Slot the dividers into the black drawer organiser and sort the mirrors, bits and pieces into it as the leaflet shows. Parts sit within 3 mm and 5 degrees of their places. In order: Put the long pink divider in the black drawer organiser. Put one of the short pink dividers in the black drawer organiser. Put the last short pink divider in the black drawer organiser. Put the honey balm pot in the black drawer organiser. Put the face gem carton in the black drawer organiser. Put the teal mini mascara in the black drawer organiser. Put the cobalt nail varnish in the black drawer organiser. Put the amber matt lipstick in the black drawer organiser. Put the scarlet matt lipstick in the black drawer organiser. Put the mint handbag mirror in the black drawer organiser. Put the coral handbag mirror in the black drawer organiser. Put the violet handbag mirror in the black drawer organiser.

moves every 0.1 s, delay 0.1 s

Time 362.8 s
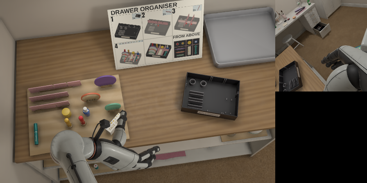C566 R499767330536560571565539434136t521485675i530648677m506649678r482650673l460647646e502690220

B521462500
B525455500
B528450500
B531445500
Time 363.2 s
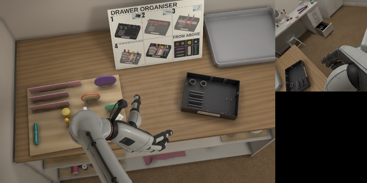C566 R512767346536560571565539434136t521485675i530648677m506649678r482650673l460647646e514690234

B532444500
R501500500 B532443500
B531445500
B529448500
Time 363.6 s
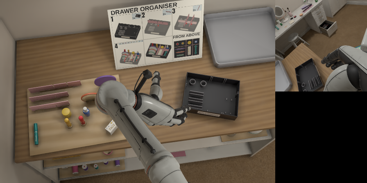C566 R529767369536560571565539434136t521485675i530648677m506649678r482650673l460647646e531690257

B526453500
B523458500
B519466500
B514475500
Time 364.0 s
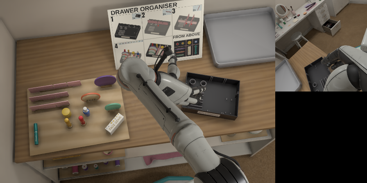C566 R544767387536560571565539434136t521485675i530648677m506649678r482650673l460647646e545690276

B509485500
hold
hold
hold
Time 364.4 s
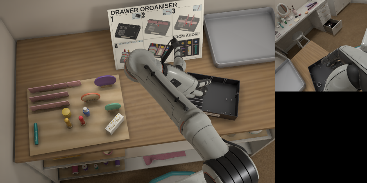C566 R547767392536560571565539434136t521485675i530648677m506649678r482650673l460647646e551690283

hold
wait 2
Ri501500500r500497501
Ri502500500m501500500r500465500l501486506
Ri503500500m502500500r501423476l505444506
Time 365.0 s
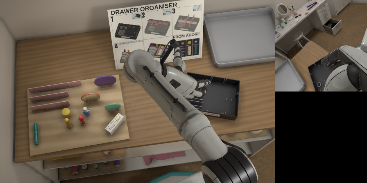C566 R547767392536560571565539434136t521485675i530648677m506649678r482649673l460647646e550690283

Rm503500500r503419439l510414476
Rr503449431l508430440
Rr502485453l504468439
Rr501498483l501497464
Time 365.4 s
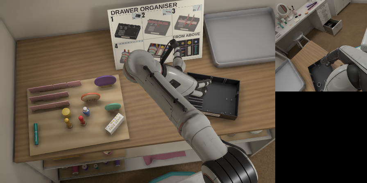C566 R547767392536560571565539434136t521484675i533648677m509649678r485558616l469558622e550690283

Ri501500500l501500492
R499500501499499500500t500503501i501494501m500497500r500501494l501501495
R491504507497494500500t500509501i500488501m500491500
R481508514494487500500t500511501i500486500m500488500l500501497
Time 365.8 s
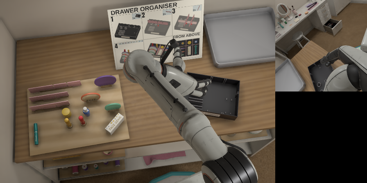C566 R546767393535561571566538435136t522486676i534644678m509647678r486557596l470555586e550690284

R470513521491481500500t500511500i500489500m500488500r500500499
R463516524490477501500t500511500i500489500m500488500
R458518525489475500500t500512500i500487500m500488500
R455518524489473500500t500513500i500488500m500488500
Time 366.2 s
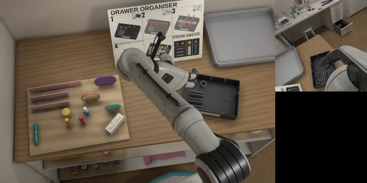C566 R533773401518569570580531449111t522500677i534629678m509633678r486557594l470555585e547691288

R453518522490472500500t500512500i500488500m500488500
R452518520490472499500t500511500i500488500m500488500
R452518517491472499500t500510500i500488500m500488500
R451519515492471499500t500510500i500488500m500488500
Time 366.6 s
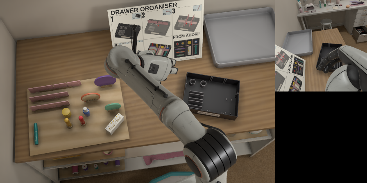C566 R511782410493581559595523480079t522515677i534613678m509617678r486557594l470555585e540694296

R450519513493471499500t500510500i500488500m500488500
R449518511493471499500t500510500i500488500m500488500
R449518508494471498500t500510500i500488500m500488500
R449518507495471498500t500510500i500488500m500488500
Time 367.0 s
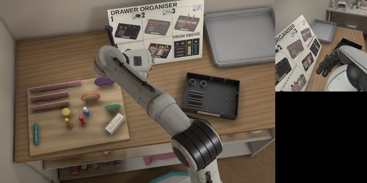C566 R488791415475588541596519518051t522527677i534597678m509602678r486557594l470555585e534697302

R449518505496471498500t500510500i500494500m500488500
R450517503497471498500t500511500i500496500m500495500
R450517501499471498500t500511500m500495500
R449517499499470498500t500502499i500497499m500498499r500500499l500500499
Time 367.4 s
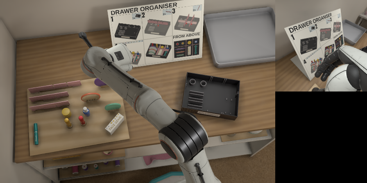C566 R465800417466592520581518556026t522540677i534587678m509587678r486557594l470555585e526702308

R450517498500470497500t500503499i500496499m500495499r500500496l501501496
R452517497501471497500t500499500i500499500m501500500r500500501l501500500
R451517495502471498500t500504500i500499500m500499500r500501500l501500501
R452517494504472498500t500506499m500499499r500501497l500500498
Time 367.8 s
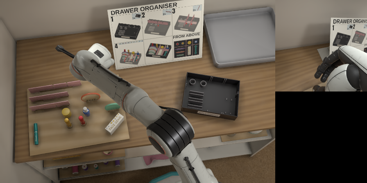C566 R442809415467594503550515585017t522545676i534583678m509584677r486557592l470556582e519707313

R453517492505472498500t500499500i500501500m500501500r500500501l500500501
R455516492505472498500t500501500i499500500m500499500r500500501l500500501
R459514492506474498500t499499501i500502500m500501501r500500503
R463513492507477498500r500500501l500500501
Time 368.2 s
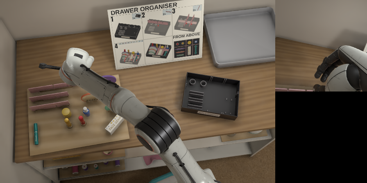C566 R422817412472596495510508599016t522547676i533584678m509584677r486557593l470556584e511714316

R473509494506483500500
R482505496504489501500m500501500
R493501498502495501500
R499499499
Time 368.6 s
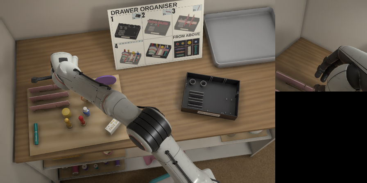C566 R409822409477597495483501599016t521548677i534585678m509585678r486557594l469556585e506719318

hold
hold
hold
hold
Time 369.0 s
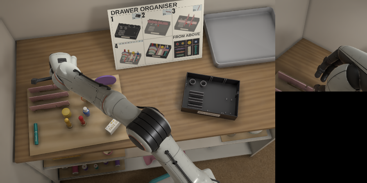C566 R408822409476597496482500598016t521548677i534585678m509585678r486557594l469556585e506719318

R502498499
hold
R502498499
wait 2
R501508497
R500517495
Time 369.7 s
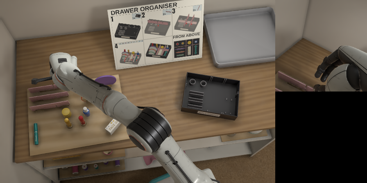C566 R409822409476597496482500598016t521548677i534585678m509585678r486557594l469556585e506719318

R500523495
R500521497
R502521498
R501517499
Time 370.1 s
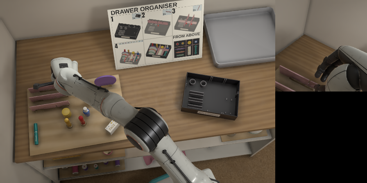C566 R408831407476597496482500598016t521548677i534585678m509585678r486557594l469556585e504721319

R501510500
hold
hold
R502498499
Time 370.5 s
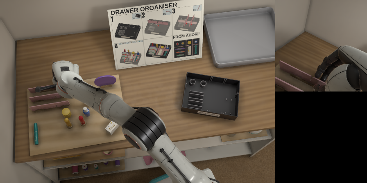C566 R408836407476597496482500598016t521548677i534585678m509585678r486557594l469556585e503723320

Rt500503500i499498500m499498500
Rm499496499
Rt500503500
Rt500504499i499498500m499496498
Rt501504499m499496498
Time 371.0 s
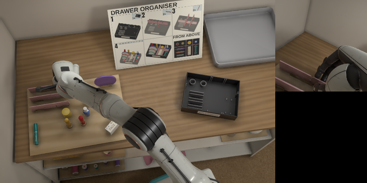C566 R408836407476597496482500598011t521551677i533583678m508582677r486557594l469556585e503723320

Rt501504500i499498500
Ri499497499m499497499
Rt500503500i499497499
Rt501506498i499497499m500497499
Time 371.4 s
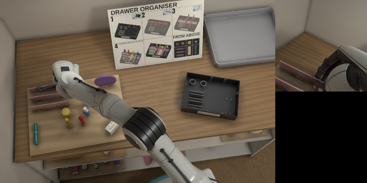C566 R408836407476597496482500598004t522555676i531581677m507578675r486557594l469556585e503723320

Rt501507498m500497499
Rt500507498i499498500
hold
Rt500507498i499497499
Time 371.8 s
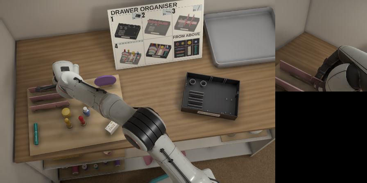C566 R408836407476597496482500598000t522557676i530579677m506578675r486557594l469556585e503723320

R501497500t500508497i499496498
R501487500
R501473499
R501458499
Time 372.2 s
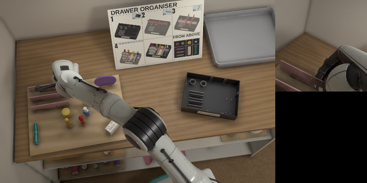C566 R408833407476597496482500598000t522558676i529578677m506578675r486557594l469556585e503723319

R505451499499501500500
R522453499498501499500
R542463499498501499500
R556475498498502499500
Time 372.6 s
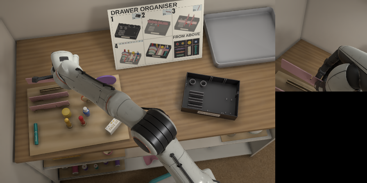C566 R417812407476597495484501599000t522558675i529578677m506577675r486557594l469556585e514711313

R561485497498503499500
R564490497498503499500
R564492496498502499500
R565493496498502499500
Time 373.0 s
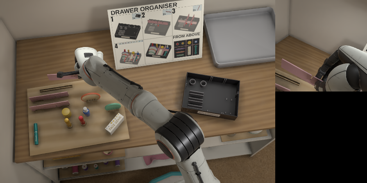C566 R440807406476597495488502599000t522558675i529578677m506577675r486557594l469556585e525702308

R564494497499503499500
R565495497499503499500
R564496496499503499500
R565497497499503499500
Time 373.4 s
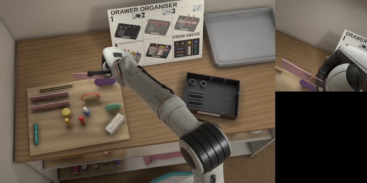C566 R468804405476597495492503600000t522558675i529578677m506577675r486557594l469556585e539695300

R565497497499503498500
R566498496499503498500
R564499496499503499500
R565499496500503499500
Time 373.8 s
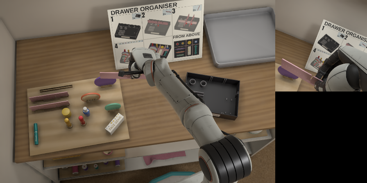C566 R496803404476597496496504600000t522558675i529578677m506577675r486557594l469556585e549692290

R565499497500503499500
R566500497500504499500
R566501496
R565502496500503498500
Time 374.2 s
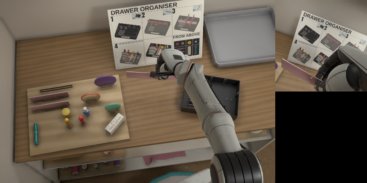C566 R523803403475597497501503600000t522558675i529578677m506577675r486557594l469556585e554690283

R566502496500504498500
R564503496500504499500
R565504496500503499500
R564506496500503498500
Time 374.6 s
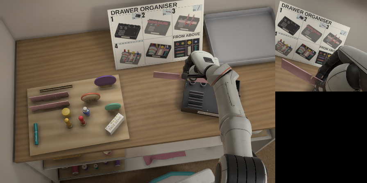C566 R551804402475597500506502600000t522558675i529578677m506577675r486557594l469556585e556690280

R565507496500503498500
R564509496501504499500
R558514496502504499500
R541527497
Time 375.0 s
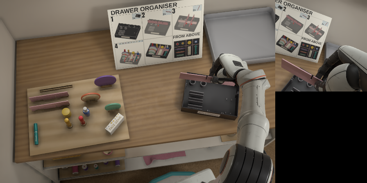C566 R578807401475597503511500599000t522558675i529578677m506577675r486557594l469556585e560691285

R520536498501501499500
R506534499
R501524499
R499513499
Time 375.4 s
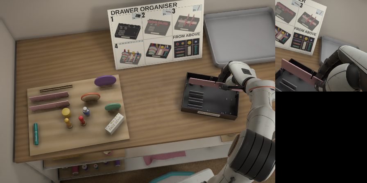C566 R587821401475597504512499599000t522558675i529578677m506577675r486557594l469556585e567693296

R499504499500501499500
hold
hold
hold
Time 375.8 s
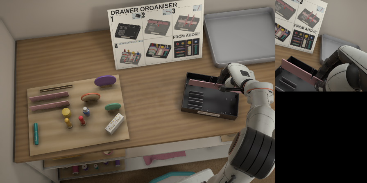C566 R587822401476597504513499599000t522558675i529578677m506577675r486557594l469556585e567693296

hold
R498500500
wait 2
R499499499
hold
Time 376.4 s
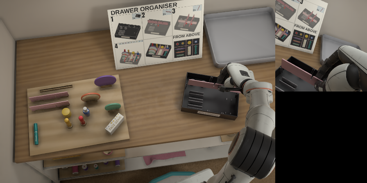C566 R586823401476597504513499599000t522558675i529578677m506577675r486557594l469556585e567693296

hold
R497501501503499500500
R495502503505499500500
R496503502
R499503500
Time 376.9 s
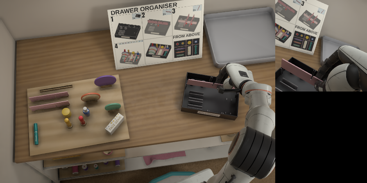C566 R585823402476597507512495599000t522558675i529578677m506577675r486557594l469556585e567693296

hold
hold
hold
R499500499501500500500
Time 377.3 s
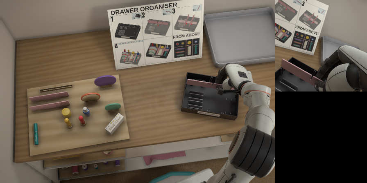C566 R585824402476597508512495599000t522558675i529578677m506577675r486557594l469556585e567693297

R499501499
R500501499501501500500
R500502499
R500504499
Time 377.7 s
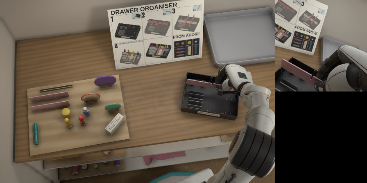C566 R585825402476597509513494599000t522558675i529578677m506577675r486557594l469556585e567693297

R500506499
hold
hold
hold
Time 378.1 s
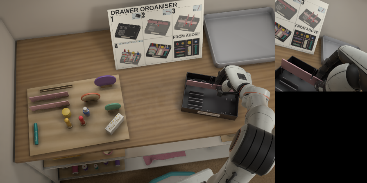C566 R585827402476597509513494599000t522558675i529578677m506577675r486557594l469556585e568694298

R499501500
R499504500
R500505500499499500500
R500505500
R500505500
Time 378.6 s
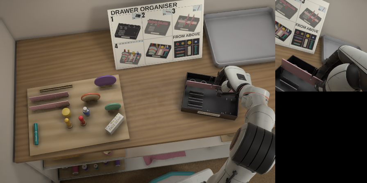C566 R585828402476597508512494599000t522558675i529578677m506577675r486557594l469556585e569695300

R500505499
R500504499
R500505499
R500505500
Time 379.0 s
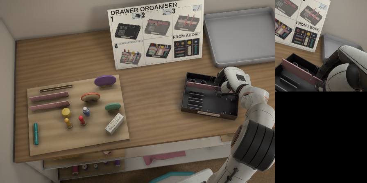C566 R585831402476597508512494599000t522558675i529578677m506577675r486557594l469556585e570695301

R500505500
R500504500
R499505499
R499505499
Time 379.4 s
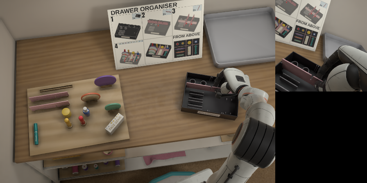C566 R585833402476597508512495599000t522558675i529578677m506577675r486557594l469556585e571696303

R500505499
R500505499
R500505500
R499505500
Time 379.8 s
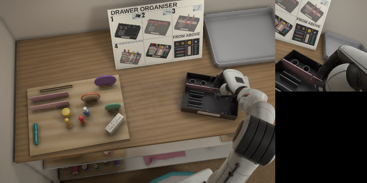C566 R585836402476597508512495599000t522558675i529578677m506577675r486557594l469556585e571697305

R499504499
R500502499
R500499499
hold
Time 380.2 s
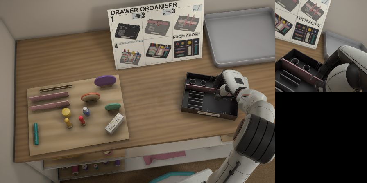C566 R585837402476597509512494599000t522558675i529578676m506577675r486557594l469556585e572697306

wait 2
Ri500497499
Rt500506498
Rt499494502i499502500m500502500
hold
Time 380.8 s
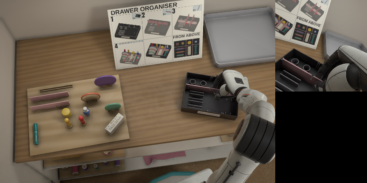C566 R585837402476597508512494599000t522558675i529579677m506577675r486557594l469556585e572697306

Rt500493502
Rt500496500i500502500m500502500
Rt500499499i501502500m500503501
Rt500501499i501503501
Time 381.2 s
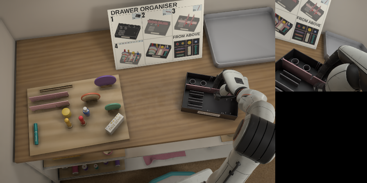C566 R585837402476597508512494599009t521551677i529581676m506580675r486557594l469556585e572697306

Rm500501501
Rt500501500
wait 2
R499488500t500496500i504501500m503504501
R497476500
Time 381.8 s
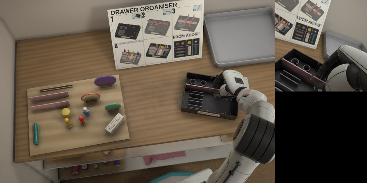C566 R585837402476597508512495599010t521552676i530584677m506582676r486557594l469556585e572697306

R484470499497498501500m502503501
R467472499495496502500
R452478500495495501500
R442484499495495501500
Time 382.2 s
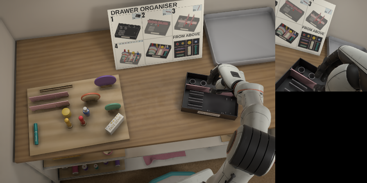C566 R575825401475597504509499600016t521548676i533585677m509585677r486557594l469556585e566694298

R437488499496496501500
R438490499497496501500
R437492498498496501500
R438492498498496502500
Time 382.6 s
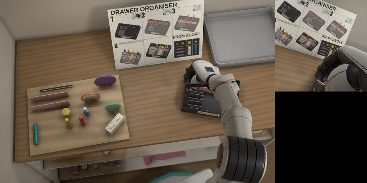C566 R548820400475597496503504600016t521548676i533585677m509585678r486557594l469556585e559692291

R437493498498496502500
R437493499499496502500
R437494499499497501500
R436494498499497501500
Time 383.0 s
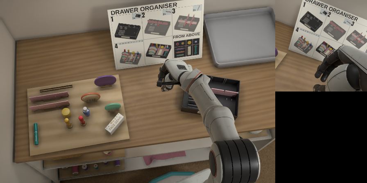C566 R518818399475596492496507600016t521548676i533585677m509585678r486557594l469556585e553691291

R437494498499497502500
R437495497499497502500
R438495498499497501500
R436495497499497501500
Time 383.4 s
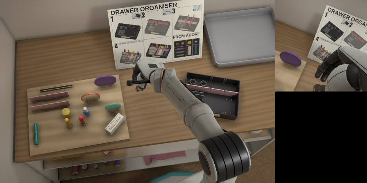C566 R490816398475596489492509599016t521548676i533585677m509585678r486557594l469556585e547693295

R436496497500498502500
R437497497500498502500
R438497497500498502500
R438497497500498501500
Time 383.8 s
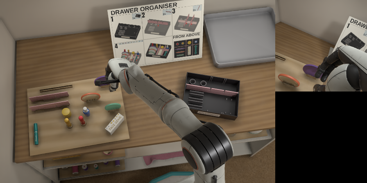C566 R466815397476596488488509599016t521548676i533585677m509585678r486557594l469556585e540695299

R438497497501498501500
R439498498501498501500
R440498497501498501500
R440498497502498502500
